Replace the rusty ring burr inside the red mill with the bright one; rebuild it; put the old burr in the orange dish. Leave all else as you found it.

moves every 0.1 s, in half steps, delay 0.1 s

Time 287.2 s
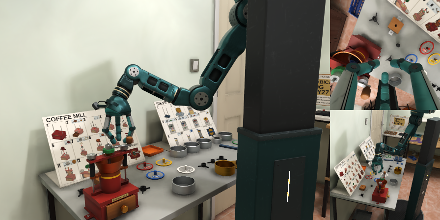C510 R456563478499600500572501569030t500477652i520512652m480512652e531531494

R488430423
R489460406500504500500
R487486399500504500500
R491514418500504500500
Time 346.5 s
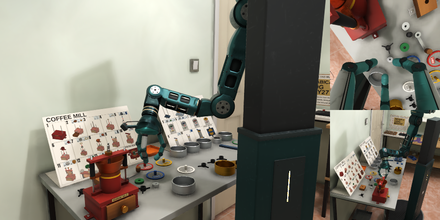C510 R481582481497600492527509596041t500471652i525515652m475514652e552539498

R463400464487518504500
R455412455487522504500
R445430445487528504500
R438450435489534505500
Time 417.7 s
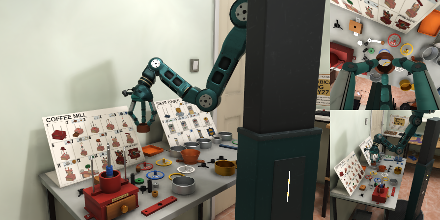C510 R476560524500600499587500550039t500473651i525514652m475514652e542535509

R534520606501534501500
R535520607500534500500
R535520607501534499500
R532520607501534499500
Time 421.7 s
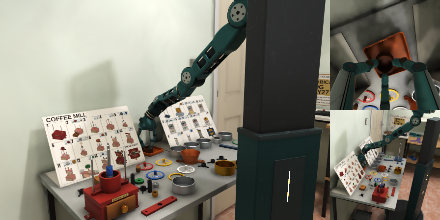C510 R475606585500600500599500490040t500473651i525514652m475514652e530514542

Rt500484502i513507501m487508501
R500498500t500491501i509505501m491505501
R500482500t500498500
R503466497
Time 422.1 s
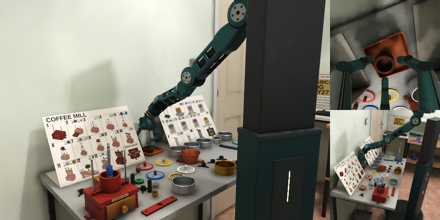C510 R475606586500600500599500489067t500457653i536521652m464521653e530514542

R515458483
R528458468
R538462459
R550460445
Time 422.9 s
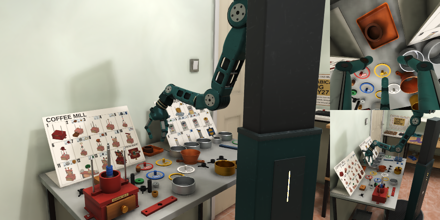C510 R492590570499600501599501486066t500459653i536521652m464521653e552536519

R593498549499536499500
R590506569499540499500
R588506573499540499500
R589506570500540500500
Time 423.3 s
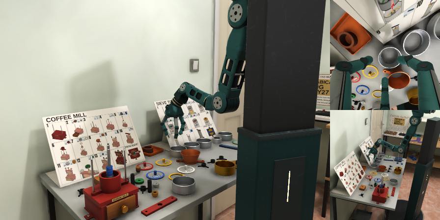C510 R512589579500600500592500461067t500459653i536521652m464521653e561538515

R590504569501540499500
R590506569501540499500
R590510572501538499500
R590514572501538499500
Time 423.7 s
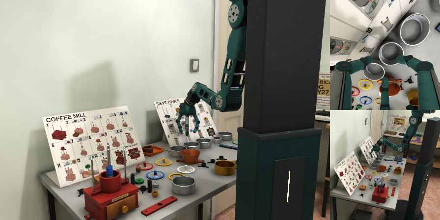C510 R528590592499600500579500439067t500459653i536521652m464521653e565538519

R590514572501538499500
R591516571501536499500
R591516571501534499500
R590518569501534499500
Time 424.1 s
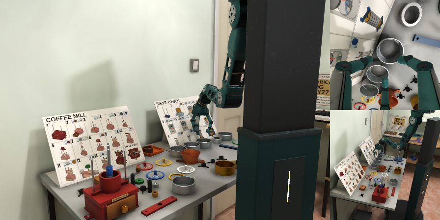C510 R550593608500600500558500418067t500459653i536521652m464521653e568536527

R589520570501532499500
R584520566501530499500
R576518560500526500500
R558514544500520500500
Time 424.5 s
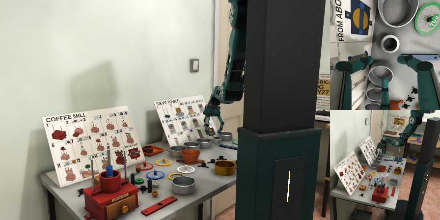C510 R568597622500600500538500407067t500459653i536521652m464521653e573530539

R539508529501512499500
R518506513501506499500
hold
R500500500
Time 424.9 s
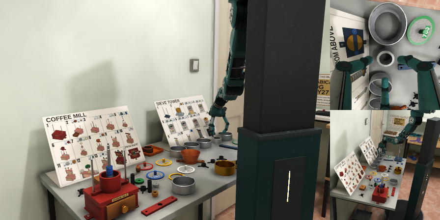C510 R575599628500600500530500405067t500459653i536521652m464521653e576525547

hold
hold
hold
hold
R503516500
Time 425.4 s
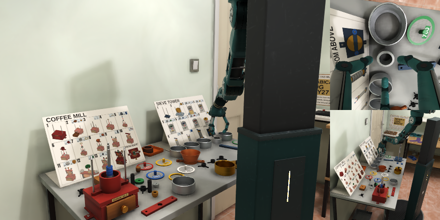C510 R575599628500600500530500405067t500459653i536521652m464521653e577525547

R507532499
R506540500
R503538503
R501532501
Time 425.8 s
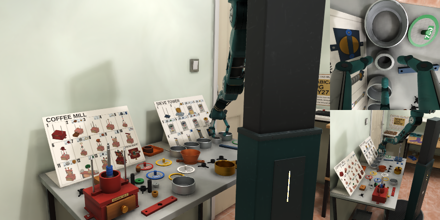C510 R576603627500600500530500405067t500459653i536521652m464521653e577523549

R500522500
R500512500
hold
hold
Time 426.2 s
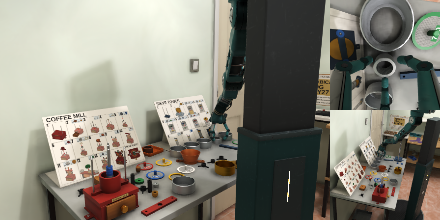C510 R576610628500600500530500405067t500459653i536521652m464521653e577519554

hold
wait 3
Rt500506500i495497500m505497500
Rt500512500i490494500m510494500
Ri490494500m510494500
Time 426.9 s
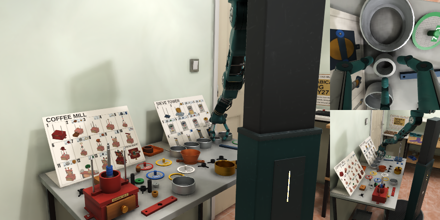C510 R576610628500600500530500405062t500461653i534520652m466520653e577519554

Rt500506498i493496498m507496498
Rt500511496i487492495m515491494
Rt500518492i478487489m524486488
Rt500519492i477487489m524486488
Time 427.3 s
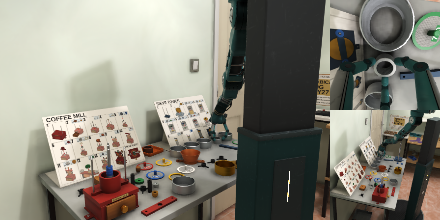C510 R576610628500600500530500405050t500467652i529517652m471517653e577519554

R500498500i478487490
Rt500518493
Rm523486489
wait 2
R500488500
R500472500
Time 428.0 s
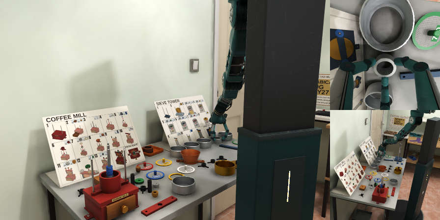C510 R576610628500600500530500405049t500467652i528516652m471517652e577519553

R499458499
R499444499
R488442484500496500500
R471450458500488500500
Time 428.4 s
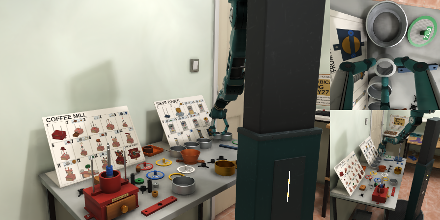C510 R576602628500600500530500405049t500467652i528516652m471517652e577524548

R454462431500482500500
R443466416500478500500
R436468409500476500500
R435470408500472500500
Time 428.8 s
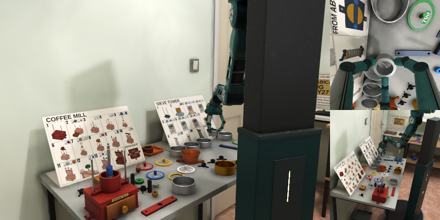C510 R568594615500600500541500409049t500467652i528516652m471517652e574533533

R436472409500470500500
R436472409499468501500
R435472410499468501500
R433472409499466501500
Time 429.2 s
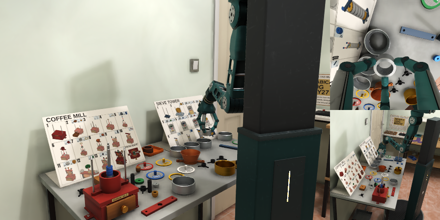C510 R553587594500600500561500421049t500467652i528516652m471517652e571539516

R433472409500464500500
R436474409500462500500
R437474411499462501500
R439474415499460501500
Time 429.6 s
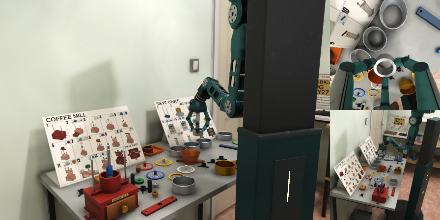C510 R541583577501600501577500436049t500467652i528516652m471517652e571541504

R440474419499460501500
R443476422499460501500
R446476422499460501500
R447478424499460501500
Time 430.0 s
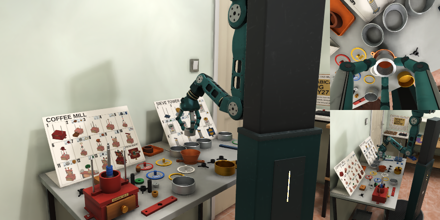C510 R527577558500600501593500464049t500467652i528516652m471517652e573542497

R448478428499460501500
R447478429499460501500
R448478428499460501500
R450478429497460500500
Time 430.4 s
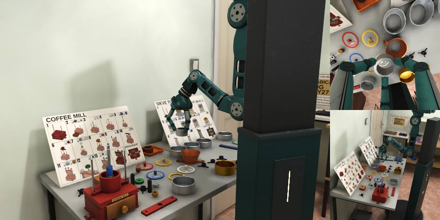C510 R516573543500600501600500492049t500467652i528516652m471517652e574542495

R450476429499460501500
R448476428499460501500
R450478426500462500500
R448478428500462500500
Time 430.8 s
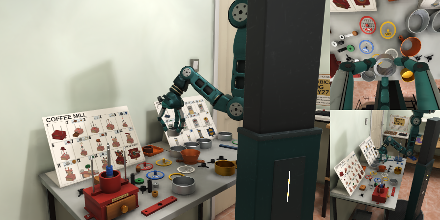C510 R506568528500600500598500521049t500467652i528516652m471517652e572541497

R448478425499460501500t500517494i478487490m523485489
R446476422497460500500m523485489
R443476419497460500500m523485489
R440474416499460501500m523485489
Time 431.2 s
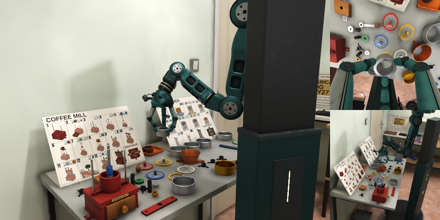C510 R494564512501600501588499548049t500467652i528516652m471517652e564541500

R440474413499462501500m523485489
R439472412500462500500m523485489
R437472411500464500500i478487490m523485489
R436470409499464501500i478487490m523485489
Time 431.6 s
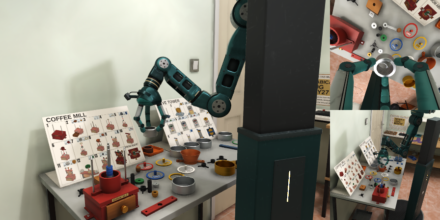C510 R482559494500600501571499570049t500467652i528516652m471517652e551538499

R435472408497466500500i478487490m523485489
R435472408497468500500i478487490m523485489
R436472409499470501500i478487490m523485489
R438470408499472501500i478487490m523485489
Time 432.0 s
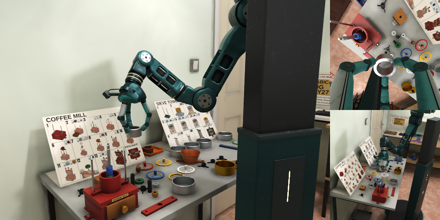C510 R468553475501600500553499585049t500467652i528516652m471517652e534532494

R440474411499474501500i478487490m523485489
R443480416499476501500i478487490m523485489
R451488431499480501500i478487490m523485489
R465492451499486501500i478487490m523485489
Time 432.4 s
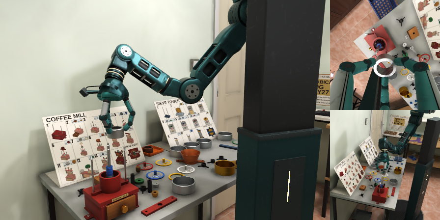C510 R456549457501600500536499593049t500467652i528516652m471517652e521523486

R481496474i478487490m523485489
R493498490i478487490m523485489
Ri478487490m523485489
Ri478487490m523485489
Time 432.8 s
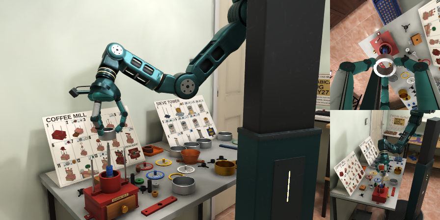C510 R452549451500600500532500595049t500467652i528516652m471517652e516518482

Ri478487490m523485489
Ri478487490m523485489
Ri478487490m523485489
Ri478486490m522485489
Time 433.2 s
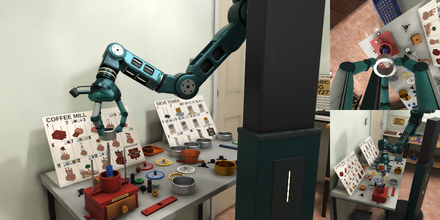C510 R452549451500600500532500595049t500467652i528516652m471517652e516518482

Ri478486490m522484489
Ri478486490m522484489
Ri478486490m522484489
R500506500i478486490m522484489
R501522501i478486490m522484489
R501544501i478486490m522484489
R501564501i478486490m522484489
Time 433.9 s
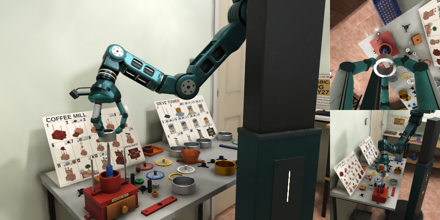C510 R452551451500600500532500595049t500467652i528516652m471517652e517519482

R500578500i478486490m522484489
R500584500i478486490m522484489
R500578500i478486490m522484489
R503566500i478486490m522484489
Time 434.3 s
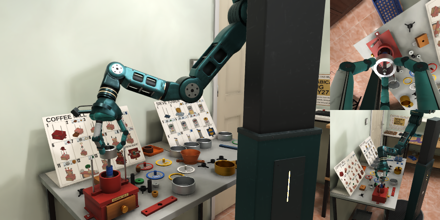C510 R452566452500600500532500595049t500467652i528516652m471517652e520522483

R501550501i478486490m522484489
R501534501i478486490m522484489
R500524500i478486490m522484489
R501520499i478486490m522484489
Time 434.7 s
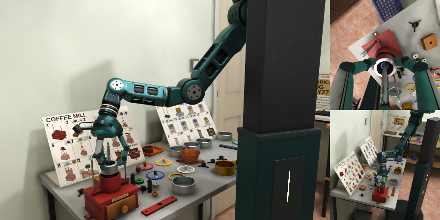C510 R452578452500600500532500595049t500467652i528516652m471517652e522523484

R501518499i478486490m522484489
R500520500i478486490m522484489
R500514500i478486490m522484489
Ri478486490m522484489
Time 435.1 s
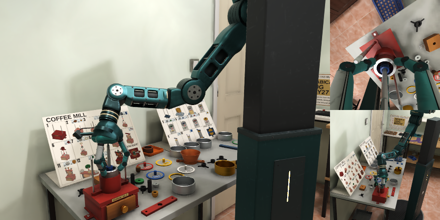C510 R452582451500600500532500595049t500467652i528516652m471517652e522523484

Ri478486490m522484489
Ri478486490m522484489
Ri478486490m522484489
Ri478486490m522484489
Ri478486490m522484489
Ri478486490m522484489
Ri478486490m522484489
Ri478486489m522484489
Ri478486489m522483489
R500500500500498500500t500509498i489493496m512491496
Rt500501500i500500501m501500500
Rt500499500i501500500m499500500
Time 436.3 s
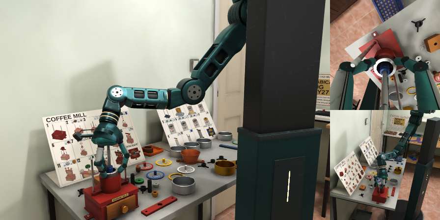C510 R452583452500600500532500595049t500467652i528516652m471517652e522523484

Rt500499500i501501500m499501500
R501490501t500498499i501501499m499501499
R501474501t500497500i502501500m498501500
R500450500t500494500i506503500m494503500
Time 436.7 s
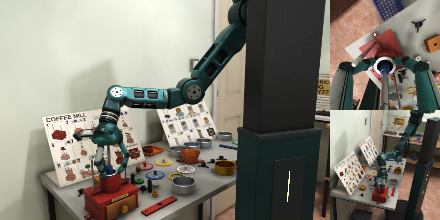C510 R452583452500600500531500595053t500465652i530517652m470518652e521523484

R500428500t500494500
R500412500t500495500i505503500
R500408500
R503416503
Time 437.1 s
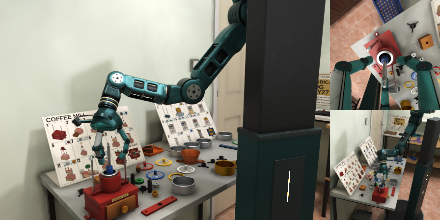C510 R452569452500600500531500595065t500459652i535520652m465520652e521523484

R507430507
R523454522
R543474542
R562498563
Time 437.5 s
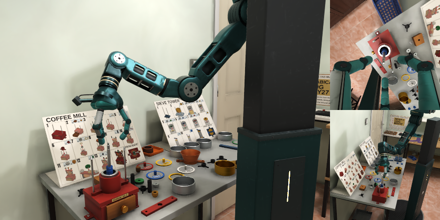C510 R454554453500600500531500595067t500458652i537521652m464521652e519521484

R573514574
R578530577
R576540574501502499500
R570552571501504499500
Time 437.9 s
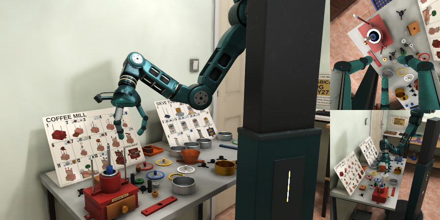C510 R466556466499600500531501595067t500458652i537521652m464521652e531530491

R566562567501504499500
R565568563500504500500
R565570563500506500500
R563570564501508499500
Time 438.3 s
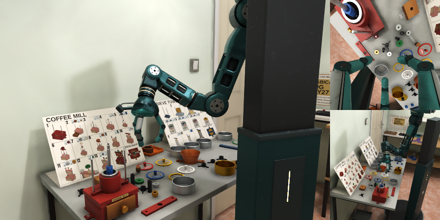C510 R482569481500600500534500594067t500458652i537521652m464521652e549538497

R562570563501510499500
R562572563500512500500
R565572563500514500500
R562568560501514499500
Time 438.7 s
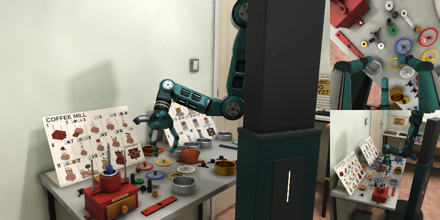C510 R495583495500600499540501591067t500458652i537521652m464521652e565541498

R556564557501514499500
R547552547503514500500
R534538534503510500500
R519522520501506499500
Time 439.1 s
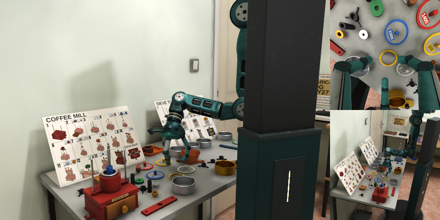C510 R507596506500600499550501587067t500458652i537521652m464521652e576541495

R508510509
hold
hold
hold
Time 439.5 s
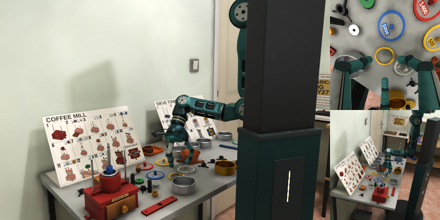C510 R510599509500600500552500585067t500458652i537521652m464521652e578541494

hold
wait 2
R500514500
R499530499
R499544499
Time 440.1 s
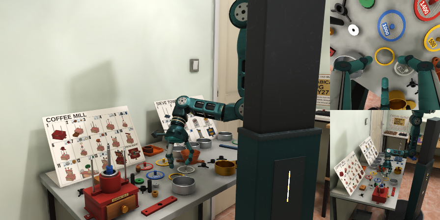C510 R510601509501600500552500585067t500458652i537521652m464521652e578541494

R499548499
R500544500
R500536500
R500526500
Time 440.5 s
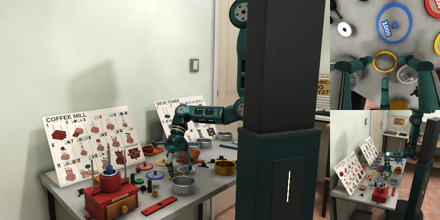C510 R510610508501600500552500585067t500458652i537521652m464521652e577541494

R500520500
hold
hold
hold
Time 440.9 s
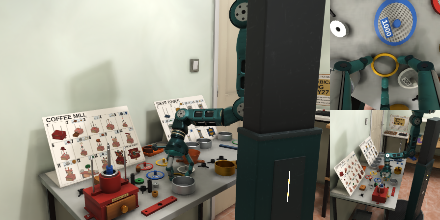C510 R510614508501600500552500585067t500458652i537521652m464521652e576541495

R500500500
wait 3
Rt500505500i496498500m504498500
Rt500510500i491495500
Rt500504500m504498500
Rt500504500i500500501m504498500
Rt500501500i499499500m502499500
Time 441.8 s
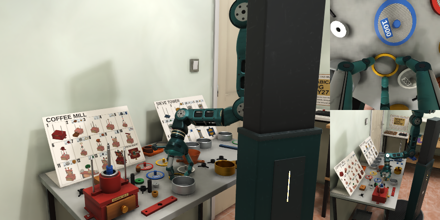C510 R509614508500600500552500585057t500465652i532518652m467519652e576541495

Rt500505499i495497498m507496498
Rt500506499i492495498m508495498
hold
hold
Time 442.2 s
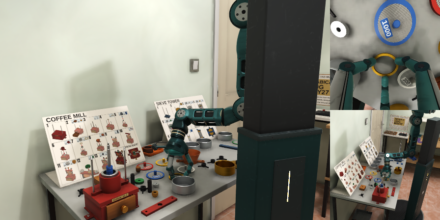C510 R510614508500600500552500585052t500468652i530518652m469518652e576541495

hold
R500502500
hold
R500500500
hold
R500498500
R500496500
R500488500
R500476500
R500462500
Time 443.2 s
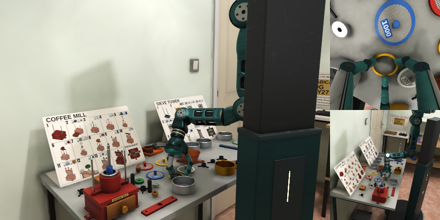C510 R510613508500600500552500585052t500468652i530518652m469518652e576541494

R497450497
R486438485500496500500
R473430471500490500500
R455426455500486500500
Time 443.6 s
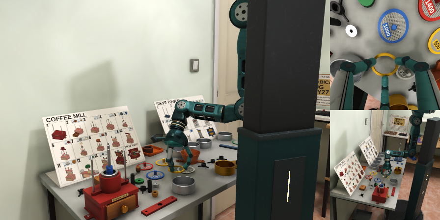C510 R508602507500600500551500586052t500468652i530518652m469518652e577541494

R441426443500484500500
R437426439500486500500
R437426439497486500500
R438426437497488500500
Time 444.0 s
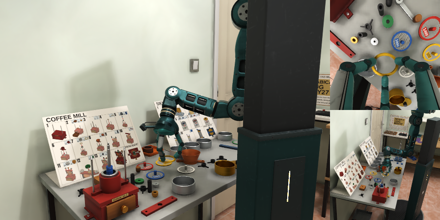C510 R498587497500600501542499591052t500468652i530518652m469518652e568541497

R438426437500490500500
R438424437500492500500
R437426439499494501500
R442434445497496500500
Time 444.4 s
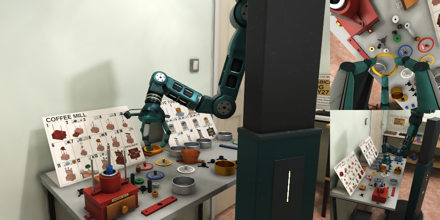C510 R485571484500600501535499594052t500468652i530518652m469518652e552539497

R450444450499496499500
R455454455
R452462452499498501500
R444468443499498501500
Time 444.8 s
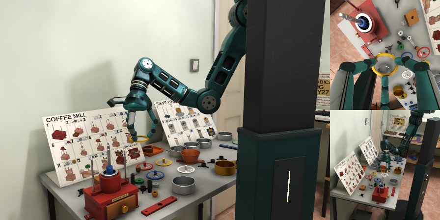C510 R475560474501600500532500595052t500468652i530518652m469518652e537533493

R435470435
R428478430
R430486432
R445494445
